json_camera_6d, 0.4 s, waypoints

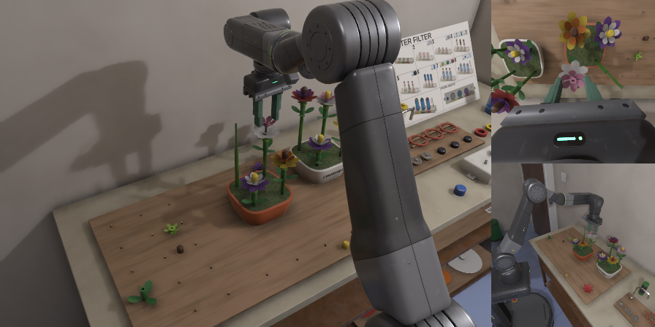R 52 -112 1031, 0 80 60, -80 36 -48, 42. Base. Camera 794, 0 -80 -60
{"arm": {"position": [0.052, -0.112, 1.031], "rotation": [0.600, 0.483, -0.638, -0.800, 0.362, -0.478], "gripper": 0.042}, "base": [0.000, 0.000, 0.000]}

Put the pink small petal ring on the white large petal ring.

{"arm": {"position": [0.052, -0.101, 1.039], "rotation": [0.600, 0.484, -0.637, -0.800, 0.362, -0.478], "gripper": 0.040}, "base": [0.000, 0.000, 0.000]}
